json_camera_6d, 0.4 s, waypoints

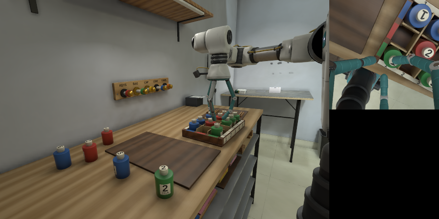R 209 29 645, 4 98 21, 66 -18 73, 34, tips 0 -24 200, 20 12 199, -20 11 200. Base. Camera 303, -5 -97 -23
{"arm": {"position": [0.209, 0.029, 0.645], "rotation": [-0.747, -0.112, 0.656, 0.664, -0.182, 0.725], "gripper": 0.034, "thumb": [0.000, -0.024, 0.200], "index": [0.020, 0.012, 0.199], "middle": [-0.020, 0.011, 0.200]}, "base": [0.000, 0.000, 0.000]}

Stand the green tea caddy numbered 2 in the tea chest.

{"arm": {"position": [0.104, 0.070, 0.519], "rotation": [-0.748, -0.138, 0.649, 0.663, -0.144, 0.734], "gripper": 0.034, "thumb": [0.000, -0.024, 0.200], "index": [0.020, 0.012, 0.200], "middle": [-0.019, 0.011, 0.200]}, "base": [0.000, 0.000, 0.000]}
